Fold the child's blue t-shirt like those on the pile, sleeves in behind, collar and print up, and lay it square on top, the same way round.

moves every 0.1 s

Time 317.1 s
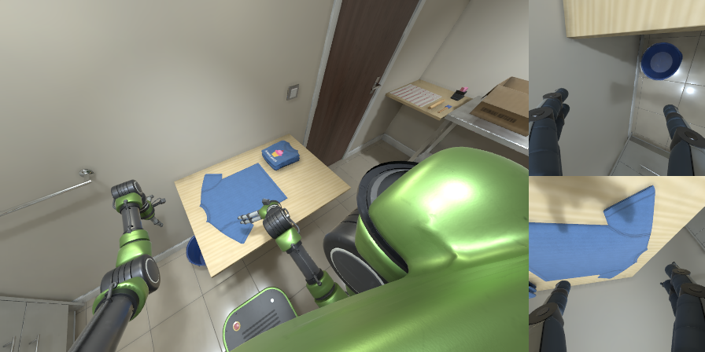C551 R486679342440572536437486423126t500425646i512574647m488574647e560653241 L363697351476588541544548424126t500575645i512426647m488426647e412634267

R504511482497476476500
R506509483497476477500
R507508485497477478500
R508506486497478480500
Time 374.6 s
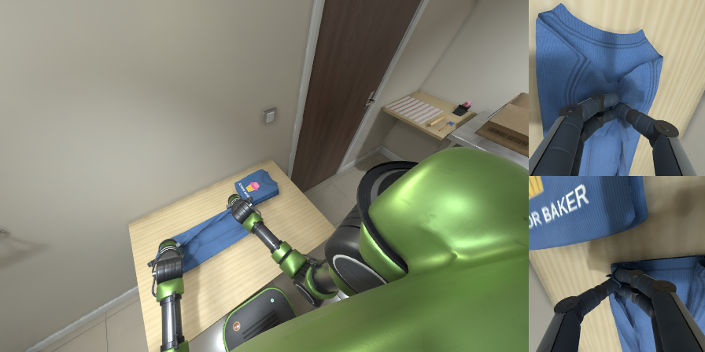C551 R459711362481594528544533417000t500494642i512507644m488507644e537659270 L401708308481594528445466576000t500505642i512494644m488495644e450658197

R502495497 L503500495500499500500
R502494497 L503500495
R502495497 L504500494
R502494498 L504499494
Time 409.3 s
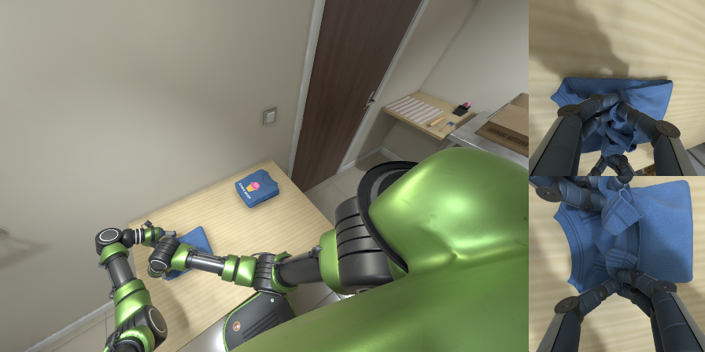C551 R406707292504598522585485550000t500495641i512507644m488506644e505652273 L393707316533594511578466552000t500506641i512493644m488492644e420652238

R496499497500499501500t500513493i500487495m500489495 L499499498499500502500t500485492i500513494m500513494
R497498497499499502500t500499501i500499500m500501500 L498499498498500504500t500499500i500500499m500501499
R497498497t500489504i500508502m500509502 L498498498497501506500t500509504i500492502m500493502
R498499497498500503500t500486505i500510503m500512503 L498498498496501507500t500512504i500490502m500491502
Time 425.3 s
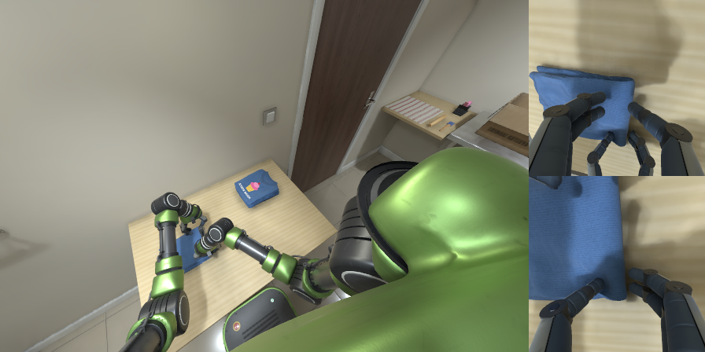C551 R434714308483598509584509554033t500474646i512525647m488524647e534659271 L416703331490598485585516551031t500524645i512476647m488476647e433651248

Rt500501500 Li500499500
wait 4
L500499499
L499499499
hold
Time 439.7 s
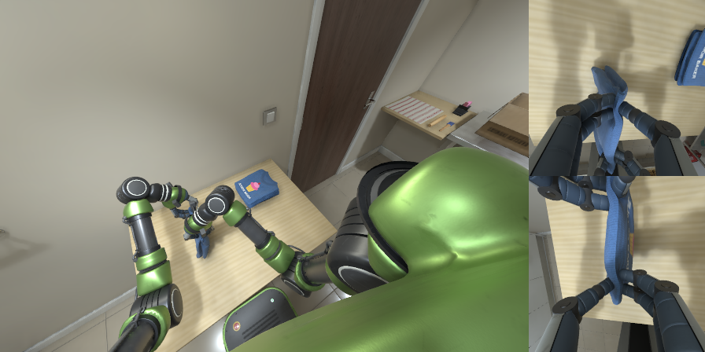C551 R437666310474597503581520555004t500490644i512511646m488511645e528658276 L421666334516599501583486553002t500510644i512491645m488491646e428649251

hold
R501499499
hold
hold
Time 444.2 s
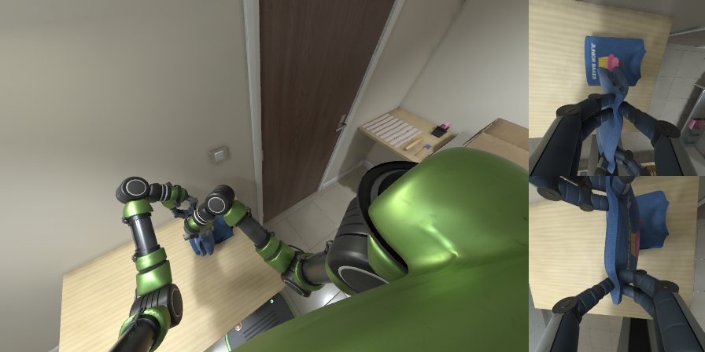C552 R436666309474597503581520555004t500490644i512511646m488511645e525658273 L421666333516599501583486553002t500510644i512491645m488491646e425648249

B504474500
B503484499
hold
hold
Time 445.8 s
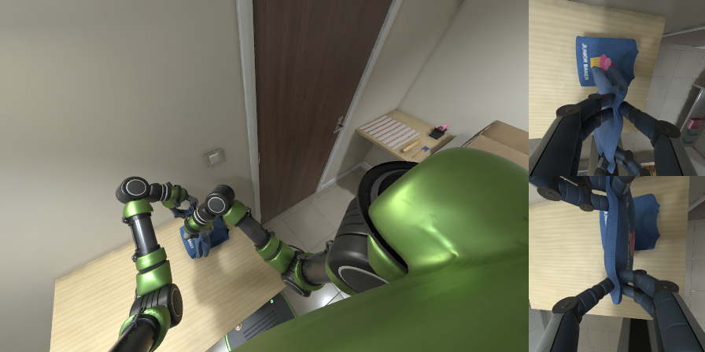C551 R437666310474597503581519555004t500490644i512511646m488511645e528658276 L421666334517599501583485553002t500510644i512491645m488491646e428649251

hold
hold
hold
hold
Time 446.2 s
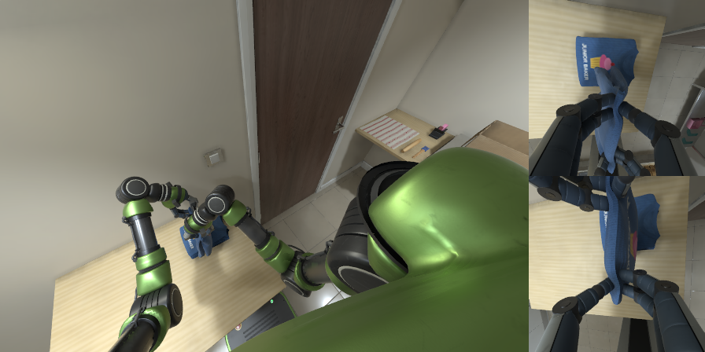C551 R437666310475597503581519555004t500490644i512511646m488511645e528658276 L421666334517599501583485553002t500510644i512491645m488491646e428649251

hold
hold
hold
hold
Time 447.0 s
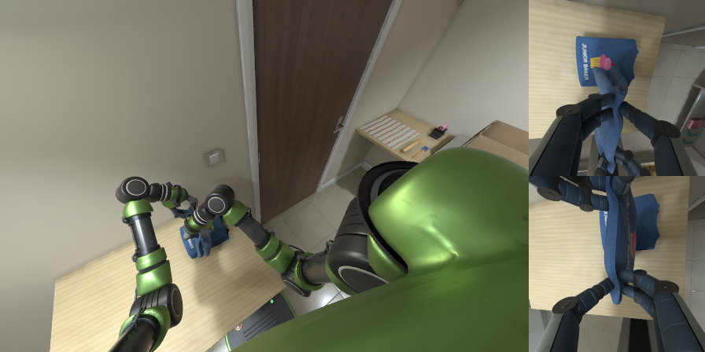C551 R437666310475597503581519555004t500490644i512511646m488511645e528658276 L421666334517599501583485553002t500510644i512491645m488491646e428649251

hold
hold
hold
hold
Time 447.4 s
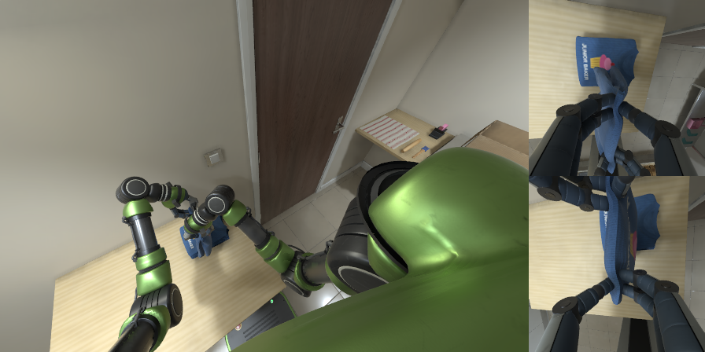C551 R437666310474597503581519555004t500490644i512511646m488511645e528658276 L421666334517599501583485553002t500510644i512491645m488491646e428649251

hold
hold
hold
hold
hold
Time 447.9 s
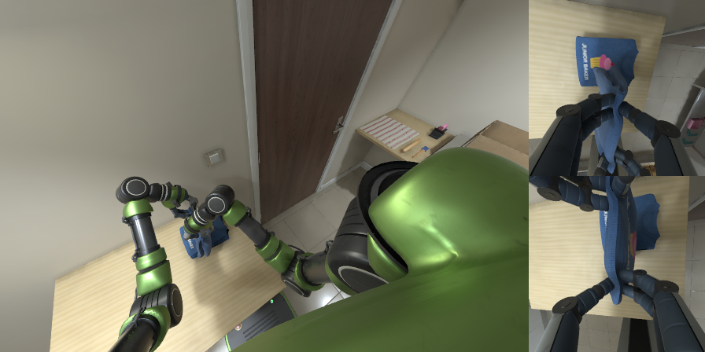C551 R437666310474597503581519555004t500490644i512511646m488511645e528658276 L421666334517599501583485553002t500510644i512491645m488491646e428649251

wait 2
R501499500 L501499500
R504500503 L504499503
R507500507 L507499507
R510500511 L509500511
R511499514500499501500 L511500514501499499500
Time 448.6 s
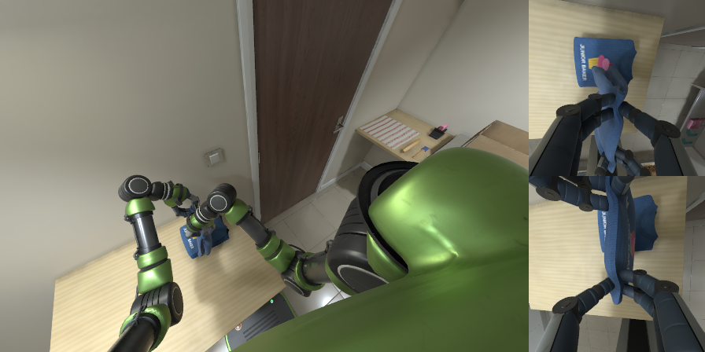C551 R438666312474597503581519555004t500490644i512511646m488511645e528658276 L423666336517599501583485553002t500510644i512491645m488491646e428648253

R513499517 L513500517
R514500519 L514499518
R515500520 L515500520
R516500521499499500500 L515500521501499500500
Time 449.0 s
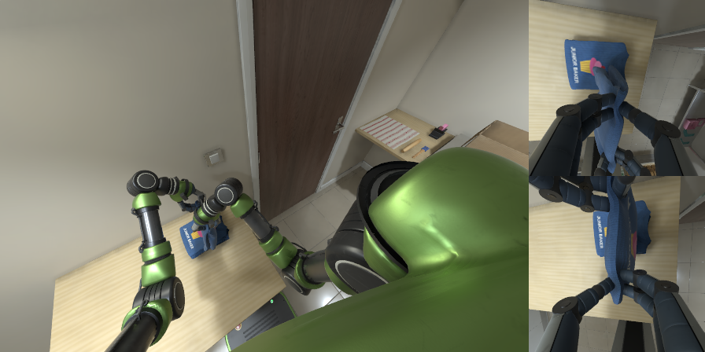C551 R442666318474596503580520556004t500490644i512511646m488511645e529658277 L427666342518598501583484554002t500510644i512491645m488491646e429646256

R517500522 L516500522501499499500
R518500523499499501500 L517499522
R518500523 L517499523501499499500
R518500524 L517499524
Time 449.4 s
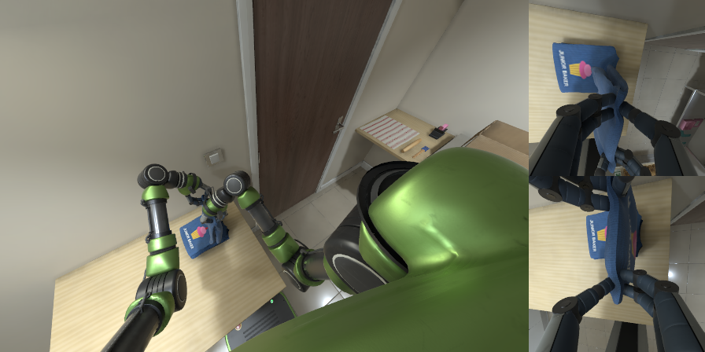C551 R448666326473596501580522556004t500490644i512511646m488511645e529658279 L432666350518598502582483554002t500510644i512491645m488491646e430644261

R518499524500499501500 L518500524501499499500
R518500525 L518500524
R518500524 L517500523501499499500
R518500524500499500500 L517499523
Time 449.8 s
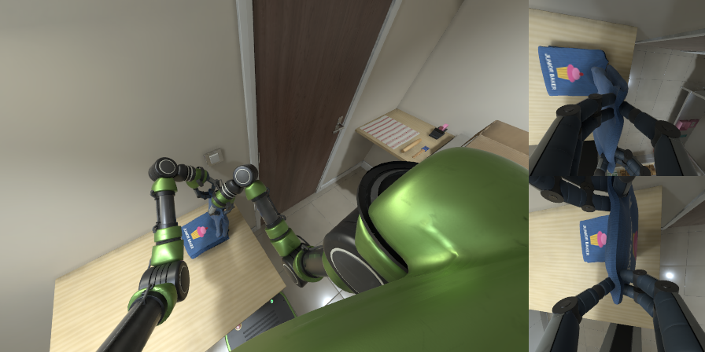C552 R454666334472596501579523557004t500490644i512511646m488511645e529657282 L438666358519598503582482555002t500510644i512491645m488491646e432640266

R518500523 L516499522501499499500
R517500522500499500500 L516499522501499499500
R516500521500499501500 L515500521
R515499520 L514499520502499500500
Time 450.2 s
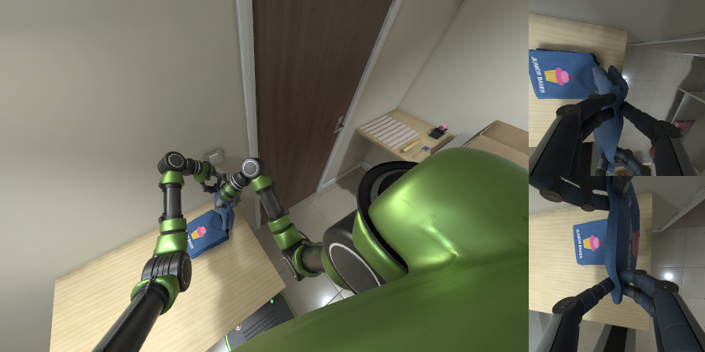C552 R459667342471596500578523558004t500490644i512511646m488511645e529656286 L443666366520598503581481556002t500510644i512491645m488491646e433636271

R514499518 L514500517501499500500
R513499516 L512499516501499499500
R511500514500499500500 L511500514501499499500
R509500512 L509499512
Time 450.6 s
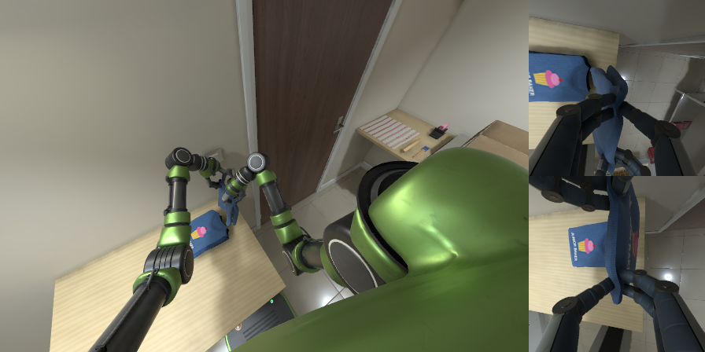C552 R464667348471596500578524558004t500490644i512511646m488511645e529656289 L447667372521598504580480557002t500510644i512491645m488491646e435633275

R506503508 L506503507
R503507503500500500500 L503506503
R501510500 L500510500
R500512498 L500512498
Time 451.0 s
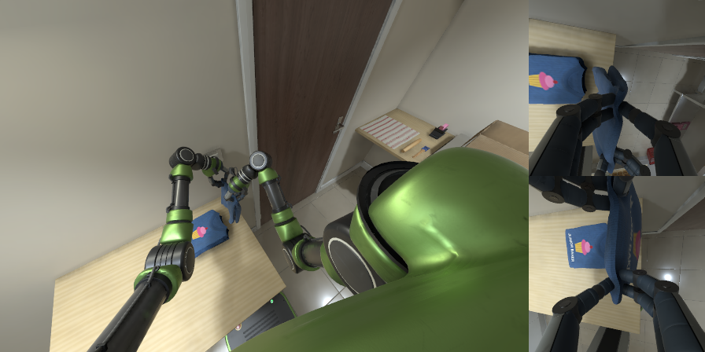C552 R465669351471596500578524558004t500490644i512511646m488511645e529656290 L449669374521598505580480557002t500510644i512491645m488491646e435632276

R500512498 L499512498
R499512498 L499511498
R496510496 L496510496
R493508493501500499500 L493508493
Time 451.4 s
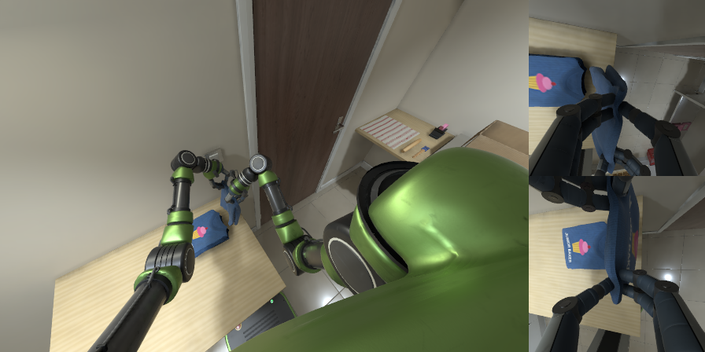C552 R465673351471596500578524558004t500490644i512511646m488511645e530656288 L448673374521598505580480557002t500510644i512491645m488491646e435632276

R490507491 L490507491
R488507490501500498500 L488506490
R487506490 L488507490
R488506490501501498500 L488507491500500499500
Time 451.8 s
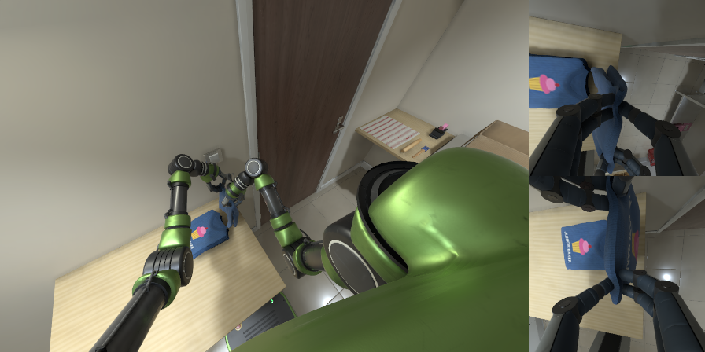C552 R461675348472596501578522559004t500490644i512511646m488511645e529656287 L445675371521598505580480557002t500510644i512491645m488491646e434634273

R488506491502501499500 L488507491
R489507491502501499500 L488507491
R489507491502500498500 L488506490
R488507490 L489506490
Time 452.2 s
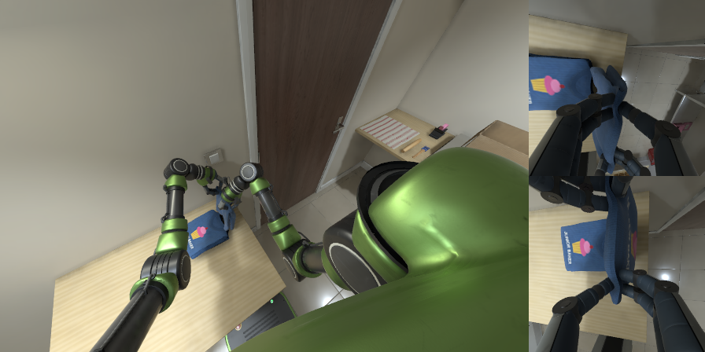C552 R458678346474597503579519558004t500490644i512511646m488511645e529657285 L441678369522597505580479557002t500510644i512491645m488491646e432636271

R488507490501500498500 L488506491
R488507490 L488507491
R488506490501501499500 L488507491
R489506491501500498500 L489507490501500499500
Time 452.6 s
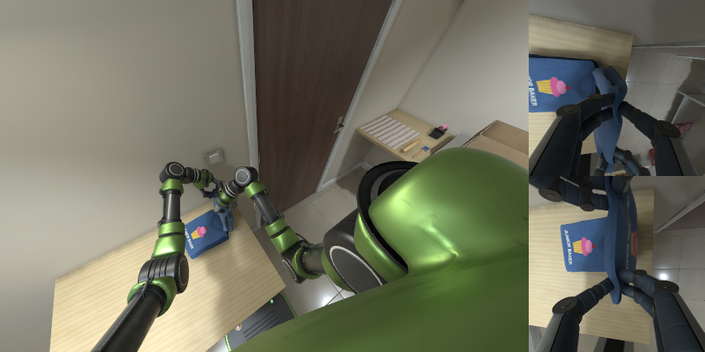C552 R454681343476597504579517558004t500490644i512511646m488511645e528657284 L437680366522597505580479557002t500510644i512491645m488491646e431638269

R489506491502500498500 L489506490
R488507491 L488507490
R488508490502501498500 L488508491
R488509490502501498500 L488509491
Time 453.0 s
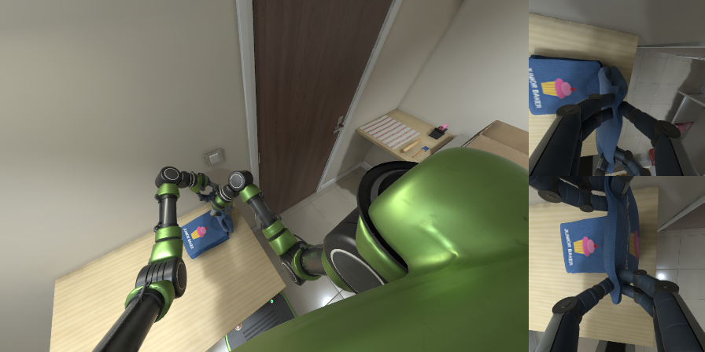C552 R450683340478597505580515558004t500490644i512511646m488511645e527657283 L433683364523597506580478557002t500510644i512491645m488491646e430639267

R488510490502501497500 L488509491501500499500
R487510490502501497500 L488510490
R487510490502501497500 L488510490
R487510490503500497500 L488510490501500499500
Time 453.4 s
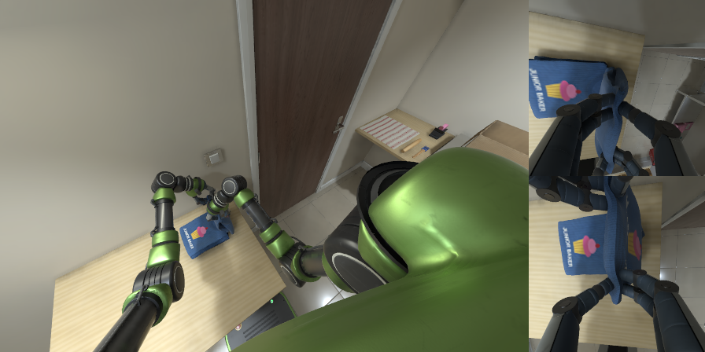C552 R445687337482598508581510558004t500490644i512511646m488511645e526657282 L429686361523597507579477556002t500510644i512491645m488491646e428641264

R488510490503500497500 L487510490
R488510490503500497500 L488510490501499499500
R488510490502501497500 L488510491501500499500
R488510490502501497500 L488510490501500499500
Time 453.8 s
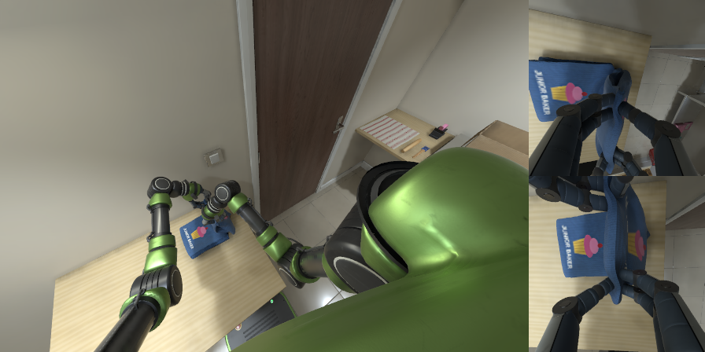C551 R441690335486598511582505558004t500490644i512511646m488511646e525657281 L425690358525597508579475556002t500510644i512491645m488491646e427642262

R488510490502501497500 L488511490501500499500
R488510490502501497500 L488511490
R488510490502501497500 L488511490501500499500
R488510490503500497500 L488510491501500498500
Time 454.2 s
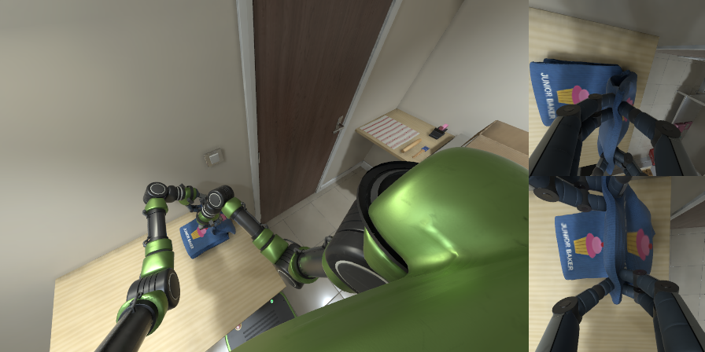C551 R437694332490599513582501557004t500490643i512511646m488511646e523657281 L421694355526596509578474556002t500510644i512491645m488491646e425643260

R488510491503500497500 L488510491
R488510490503500497500 L488510491
R487510491502501497500 L488510490501500499500
R487510490502501497500 L489510490
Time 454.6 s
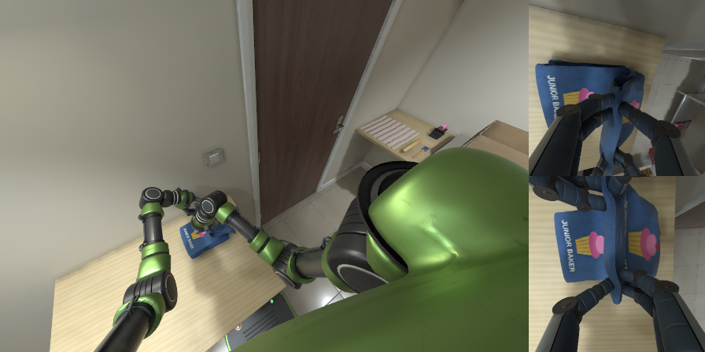C551 R433698329493598516583496556004t500490643i512511646m488511646e521656280 L417698352527596510578472556002t500510644i512491645m488491646e424644258

R488510490502501497500 L488510490501499499500
R489510490502501497500 L489509491
R493507493 L492507493
R496503496501500499500
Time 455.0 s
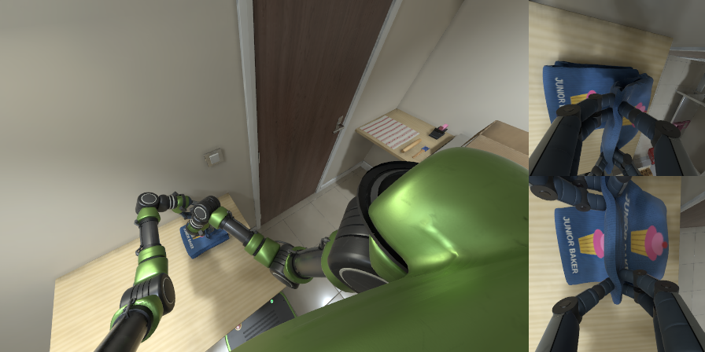C551 R430701326497598518583492555004t500490643i512511646m488511646e519656280 L413701350528595511577471556002t500510644i512491645m488491646e422644257

hold
hold
hold
hold
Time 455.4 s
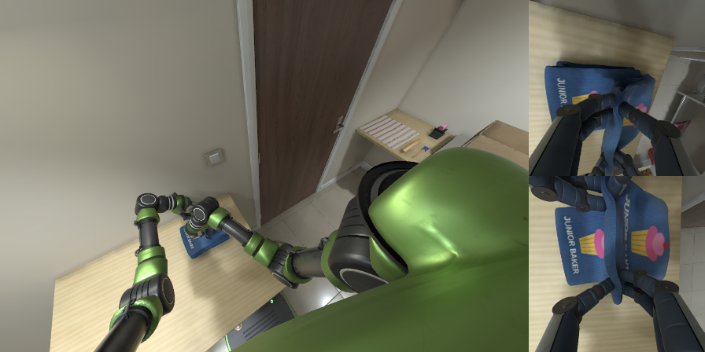C551 R429701326497598519583492555004t500490643i512511646m488511646e518656280 L413701349528595511577471556002t500510644i512491645m488491646e422644256

hold
L501499500
R501499500 L502498500
hold
hold
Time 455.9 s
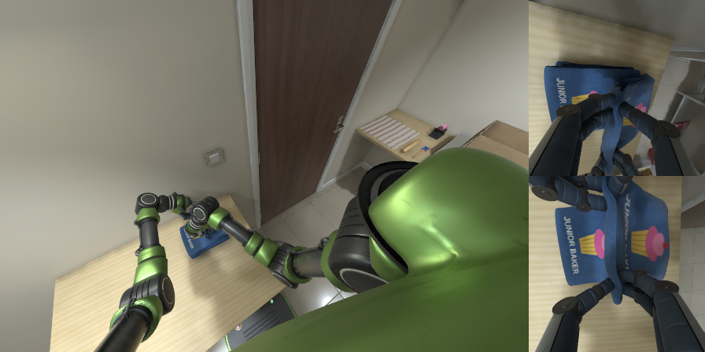C551 R429701326497598518583492555004t500490643i512511646m488511646e518656280 L413701350528595511577471556002t500510644i512491645m488491646e422644257

hold
R498502497501500499500 L497502497501500499500
R494504494502500498500 L494505494501500498500
R491506492502501497500 L491507492502500497500
R490507491502501497500 L490507492502500497500
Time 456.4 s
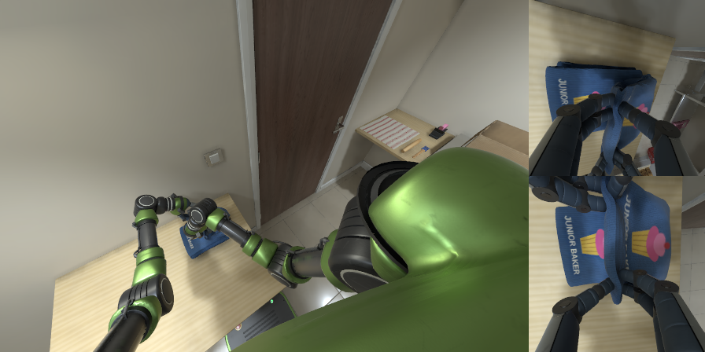C551 R427702325499598520583490555004t500490643i512511646m488511646e517655280 L411702349530595511577469556002t500510644i512491645m488491646e421644256

R490507491502501497500 L489507492502500497500
R490508491503501497500 L489507492
R490507492503501497500 L490507492502500498500
R490507492503501497500 L491507491502500498500
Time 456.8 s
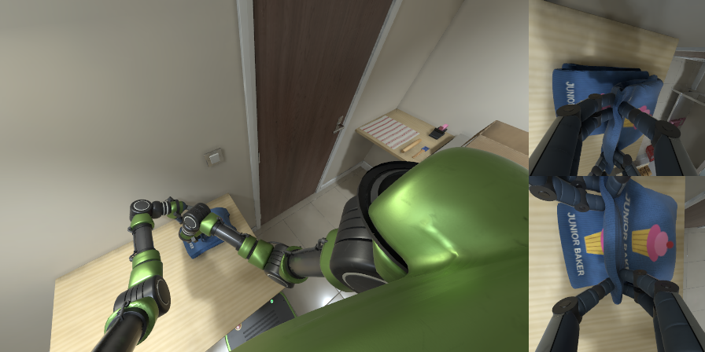C551 R424705323503597523583485554004t500490643i512511646m488511646e514654280 L408705346533594513576466555002t500510644i512491645m488491646e420644255

R490507492502500497500 L490507491502500498500
R490507491502500496500 L490507491501500498500
R489507491502500497500 L490507492501499497500
R490507492503501497500 L490507492502499497500
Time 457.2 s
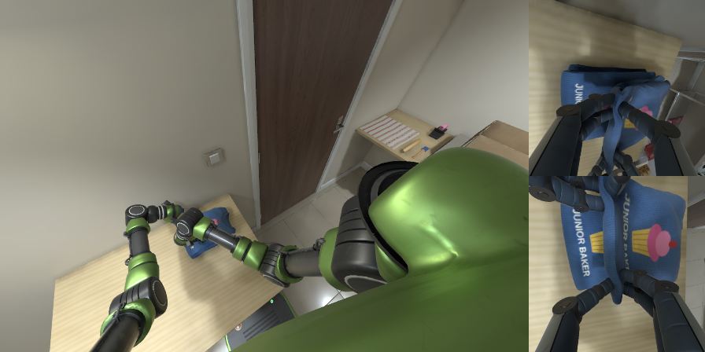C551 R420708320507597525582480553004t500490643i512511646m488511646e510653280 L404708344535592515575463555002t500510644i512491645m488491646e417644254

R490508492502501497500 L491507492
R490507492503501497500 L490507492502500498500
R491506492502500497500 L491506492502500498500
R492505493502500497500 L492505493502500497500
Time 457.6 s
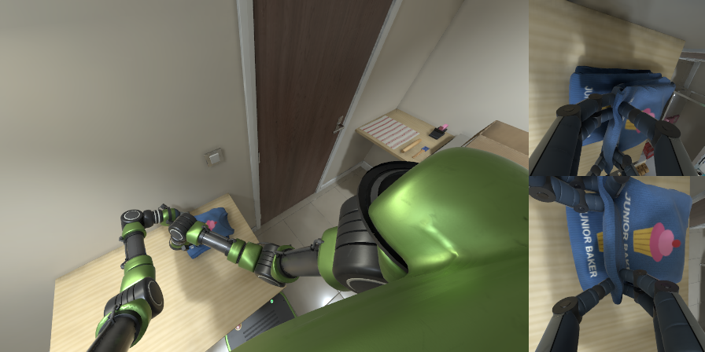C551 R417710318511595528582475551004t500490643i512511646m488512646e506652280 L401710341538591517573459554002t500510644i512491645m488491646e415643254

R493504494502501497500 L493504494502500497500
R493504494502501497500 L493504494502500497500
R493505493502501497500 L493504494502500497500
R493504494502500497500 L493504493502499497500
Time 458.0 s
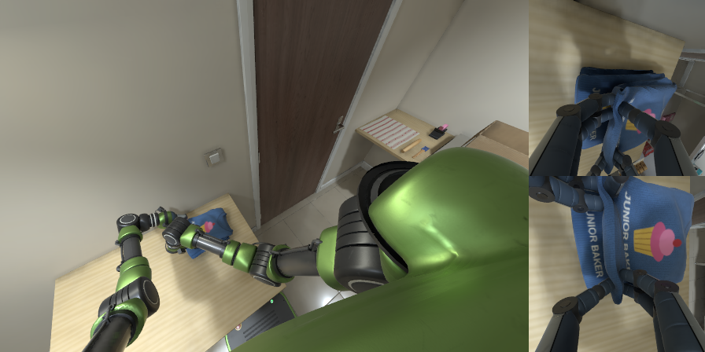C551 R414712316515594530582471550004t500491643i512511646m488512646e502650280 L398712339541589519572455553002t500510644i512491645m488491646e413642254

R493504494502500497500 L493504494502499497500
R493504494502501497500 L493504494502499497500
R493504494502501498500 L493504494502500497500
R494505494503501498500 L493504494502500498500
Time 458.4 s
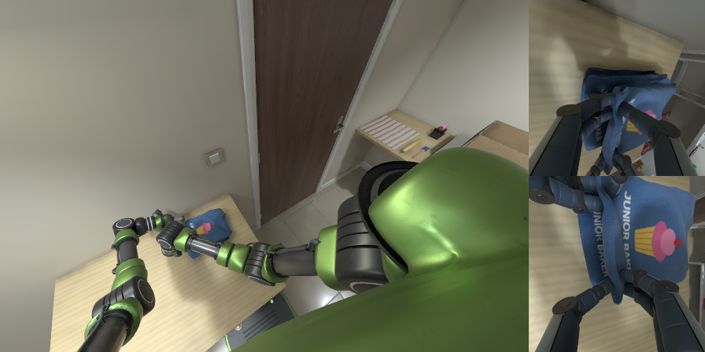C551 R412714314518593532581467549004t500491643i512511646m488512646e498648280 L395714338544587522570451553002t500510644i512491645m488491646e410641254

R494505493502500497500 L494504494502500497500
R493504494502500497500 L494504494502500497500
hold
hold
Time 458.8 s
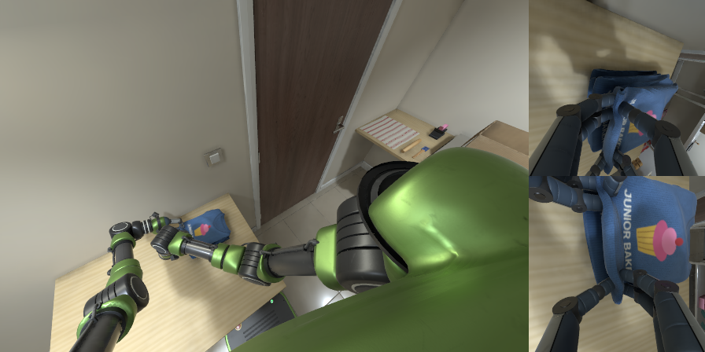C551 R409715313522592534580464548004t500491643i512511646m488512646e494646280 L393715336547585524568448552002t500510644i512491645m488491646e406638255

R501499498
hold
R502499499 L502498499
hold
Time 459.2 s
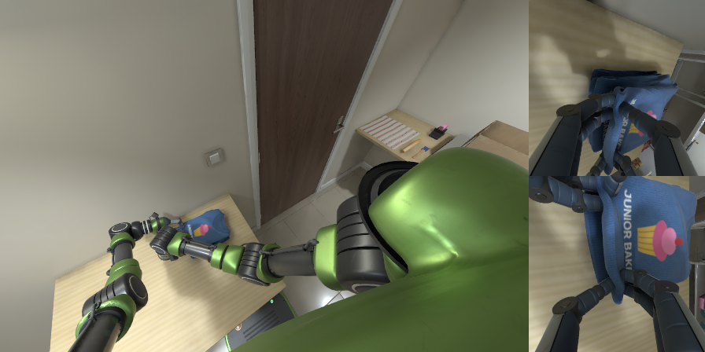C551 R409715312522592534580463548004t500491643i512511646m488512646e494646279 L393715336547585524568448552002t500510644i512491645m488491646e406638255

hold
hold
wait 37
L501499499
L500499498
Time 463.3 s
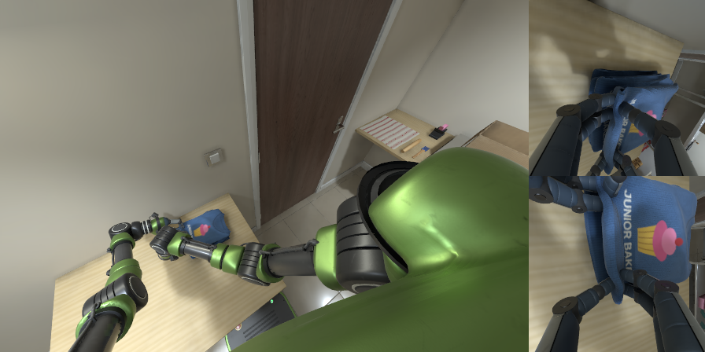C551 R409716312522592534580463548004t500491643i512511646m488512646e494646279 L393715336547585524568448552002t500510644i512491645m488491646e406638255

R501500499 L498499497
L498499497
L497499497
R500499499 L497499497
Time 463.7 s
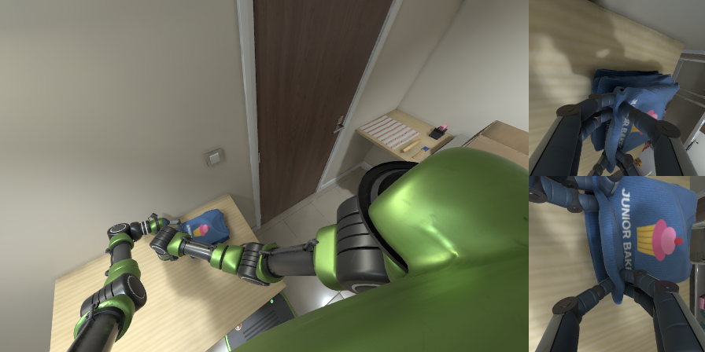C551 R409716312522592534580463548004t500491643i512511646m488512646e494646279 L392716335547585524568448552002t500510644i512491645m488491646e406638255

L497499496
L498499496
L498499496
L499499497
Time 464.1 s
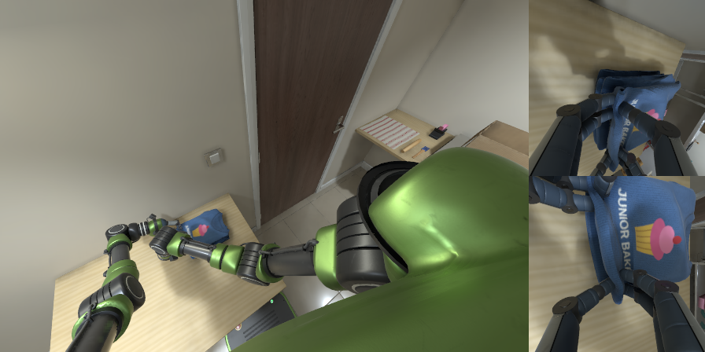C551 R409716312522592534580463548004t500491643i512511646m488512646e494646279 L390716334547585524568448552002t500510644i512491645m488491646e405638255

hold
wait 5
L502498499
hold
hold
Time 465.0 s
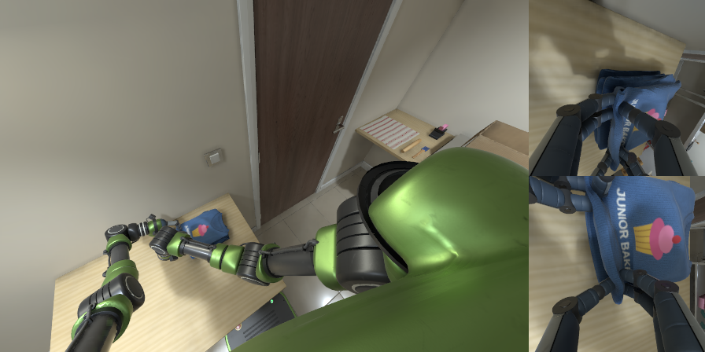C551 R409716312522592534580463548004t500491643i512511646m488512646e494646279 L390716334547585524568448552002t500510644i512491645m488491646e405638255

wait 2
R502500500 L501499499
R501500501 L500499500
L499499500
R500500501 L499499500
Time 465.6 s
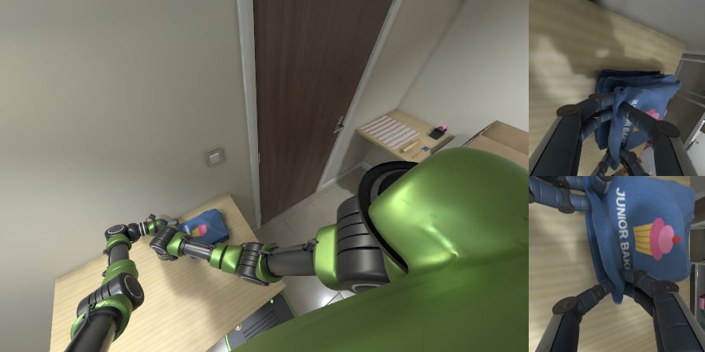C551 R409716312522592534580463548004t500491643i512511646m488512646e494646280 L390716334547585524568448552002t500510644i512491645m488491646e404637256

R500500500500500501500t500507497i500492497m500492497 L499499499499500502500t500491496i500506497m500507497
R499500499499500502500t500499500i500499499m500499499 L499499498499500503500t500501500i500499500m500499500
R499499498498500503500t500493502i500504500m500504500 L499499498498500504500t500506501i500494501m500494501
R499499498498500503500t500491503i500506501m500506501 L499499497497500504500t500507502i500493502m500493501
